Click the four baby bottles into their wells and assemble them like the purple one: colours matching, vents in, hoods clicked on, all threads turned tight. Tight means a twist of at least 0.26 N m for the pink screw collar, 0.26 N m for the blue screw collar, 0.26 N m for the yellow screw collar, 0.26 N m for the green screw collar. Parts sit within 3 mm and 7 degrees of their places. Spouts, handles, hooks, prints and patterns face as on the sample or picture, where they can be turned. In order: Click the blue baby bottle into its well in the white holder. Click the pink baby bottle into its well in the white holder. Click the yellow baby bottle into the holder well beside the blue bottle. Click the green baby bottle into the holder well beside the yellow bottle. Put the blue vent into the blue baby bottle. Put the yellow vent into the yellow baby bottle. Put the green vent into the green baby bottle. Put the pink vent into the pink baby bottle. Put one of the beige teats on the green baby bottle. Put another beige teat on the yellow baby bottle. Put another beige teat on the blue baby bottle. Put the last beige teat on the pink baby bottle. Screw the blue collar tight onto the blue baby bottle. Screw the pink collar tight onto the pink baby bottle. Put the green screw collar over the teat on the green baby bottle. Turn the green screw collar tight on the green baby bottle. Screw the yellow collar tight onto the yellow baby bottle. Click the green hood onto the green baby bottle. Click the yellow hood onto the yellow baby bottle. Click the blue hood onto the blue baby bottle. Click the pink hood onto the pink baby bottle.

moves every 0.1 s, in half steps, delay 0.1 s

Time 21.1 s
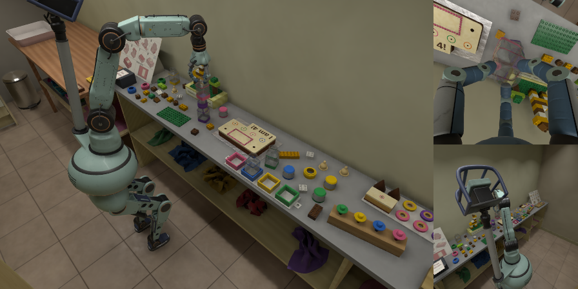C542 R475683562500600501441499581036t500477646i524514646m477514646e391620542

R553500404498496499500
R555500402498496499500
R553502404
R553504404498496499500
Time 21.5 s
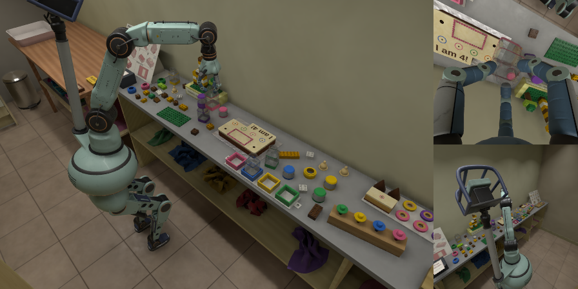C542 R487683540500600501439499579036t500477646i524514646m477514646e400624538

R553506401
R553512404497498500500
R551522407497496500500
R551532409
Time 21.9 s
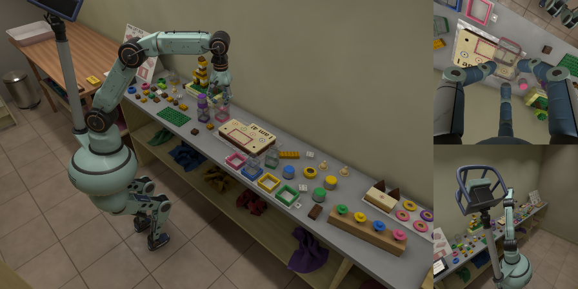C542 R500685516500600500437500577036t500477646i524514646m477514646e413631529

R544544417500498500500
R540558429
R533574439500498497500
R526580454
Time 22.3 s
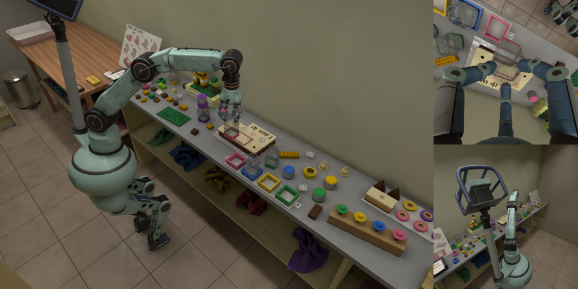C542 R509696498499600500435499576036t500477646i524514646m477514646e425642520

R517584470498498499500
R510584482
R505564491
R503542497
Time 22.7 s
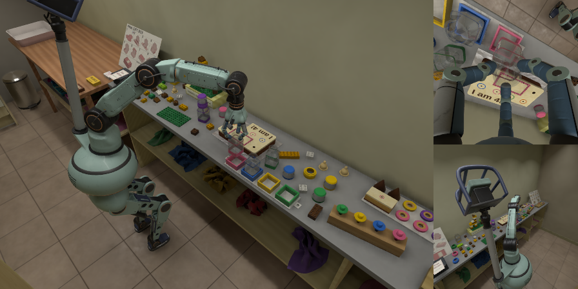C542 R513714492500600500434500575036t500477646i524514646m477514646e429648516

R501520498
R500506500
Ri486494495
hold
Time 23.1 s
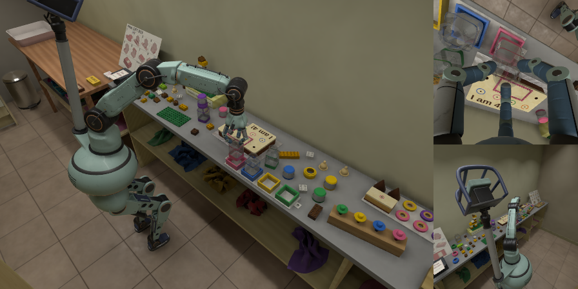C542 R513718491500600500434500575036t500477646i524514646m477514646e430648516

R500500500t500511495i484492493m515491493
R501504498502504501500t500517492i478488489m522488489
R503510497500506503500i477487488m523487488
R503518497
